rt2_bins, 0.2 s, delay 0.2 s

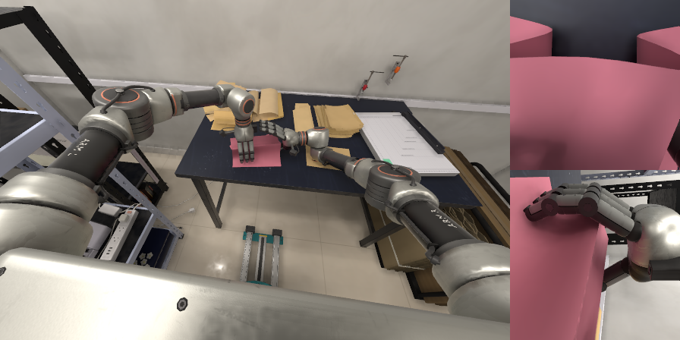R 666 46 821, -14 98 -10, -2 10 99, 109, tips 0 -40 141, 23 86 141, 0 86 141, -23 86 141. L 657 124 768, 0 -1 -100, 96 30 0, 88, tips 0 52 147, 23 -55 147, 0 -54 147, -23 -53 147. Camera 123 9 1319, 61 8 -79, 13 -99 0

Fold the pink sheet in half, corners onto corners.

0 132 126 129 131 130 131 35 128 128 128 128 128 128 128 128 128 128 128 128 128 128 127 128 128 128 79 128 128 128 128 128 128 128 129 127 128 128 128
